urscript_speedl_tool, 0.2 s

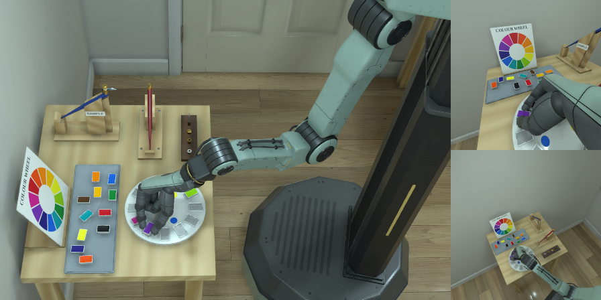R -103 1426 785, -21 80 -56, -84 15 52, 5, tips 21 37 149, 21 71 151, 8 52 82, -13 49 74. Camera 1460, 5 81 58, 100 -6 0

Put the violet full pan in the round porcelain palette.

speedl(in_tool([-0.003, 0.002, 0.000, -0.23, 0.01, -0.17]), a=5)
rq_move(255)
set_thumb([0.000, 0.000, 0.000])
set_index([0.000, 0.000, 0.000])
set_middle([0.000, 0.000, 0.000])
set_ring([0.000, 0.000, 0.000])
